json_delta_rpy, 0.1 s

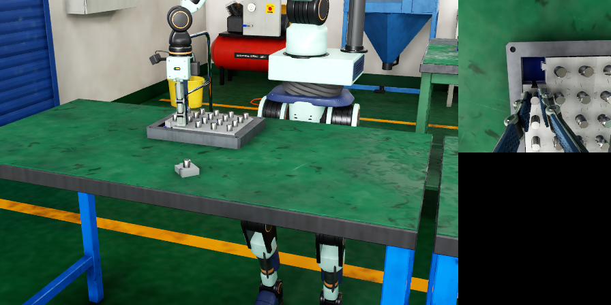R 420 -255 55, 0 0 -100, -97 -25 0, 17. Base. Camera 1763 445 480, -87 -36 -33, -38 92 0

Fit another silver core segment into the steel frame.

{"arm": {"grip": 0.20}}
